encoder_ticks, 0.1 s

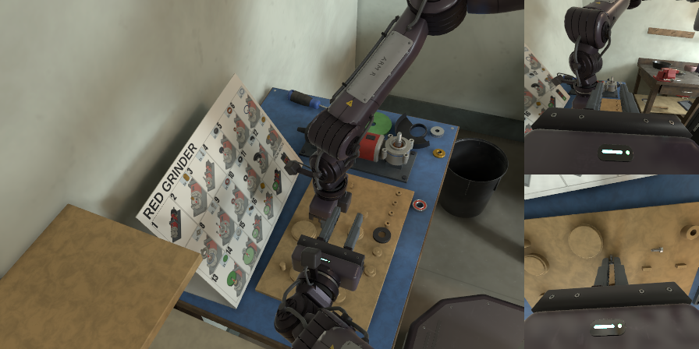R joints 79 -7 -123 60 -56 2 -18, 488 46 24, 5 0 -100, 0 -100 0, 8. L joints 51 69 -95 95 4 64 -131, 411 149 213, 0 -100 0, -100 0 0, 30. Torso joints 849. Base. Camera 268 613 898, 36 -55 -75, -90 -43 -12
2947,1969,652,2731,1407,2071,1844,8,2624,2829,970,3129,2090,2772,561,30,849,0,0,2048

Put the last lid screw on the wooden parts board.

2947,1968,652,2732,1406,2071,1844,20,2624,2829,970,3129,2090,2772,561,30,849,0,0,2048
